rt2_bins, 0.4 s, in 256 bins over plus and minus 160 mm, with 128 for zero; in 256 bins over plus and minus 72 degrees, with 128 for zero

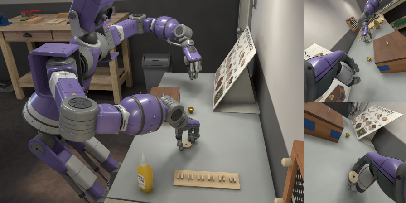R 490 -158 875, 0 1 -100, 51 86 1, 46, tips 15 16 124, 23 77 125, 6 77 125, -10 40 66. L 477 239 973, 8 -15 -99, -49 85 -17, 14, tips 15 -32 125, 24 -61 125, 7 -61 125, -10 -40 66. Base. Camera 587 -1032 1507, -21 86 -46, 98 21 -6

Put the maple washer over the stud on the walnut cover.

0 128 128 128 128 128 128 166 128 133 128 128 123 128 128 124 128 128 128 128 128 128 128 128 128 128 218 128 128 128 128 128 128 128 128 128 128 128 128 128 128 128
